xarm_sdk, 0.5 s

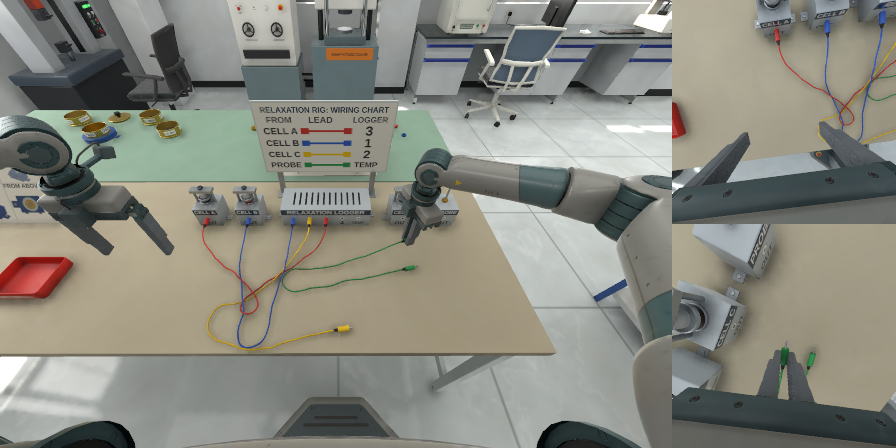R 599 -218 887, 0 1 -100, -95 -31 0, 12. L 463 449 1026, 0 0 -100, 0 -100 0, 128. Base. Head 0 49. Camera 133 2 1488, 66 0 -75, 0 -100 0
right.set_servo_cartesian([599.0, -217.6, 886.8, -179.9, 0.4, -72.1])
right.set_gripper_position(83)
left.set_servo_cartesian([463.4, 449.5, 1026.4, 179.9, 0.1, 0.1])
left.set_gripper_position(850)
base.move(0.0, 0.0, 0.0)
head.move(0.0, 48.7)

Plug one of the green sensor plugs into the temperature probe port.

right.set_servo_cartesian([620.4, -310.8, 899.9, -180.3, 0.2, -27.4])
right.set_gripper_position(3)
left.set_servo_cartesian([463.6, 449.0, 1026.7, 180.0, 0.1, 0.1])
base.move(0.0, 0.1, 0.0)
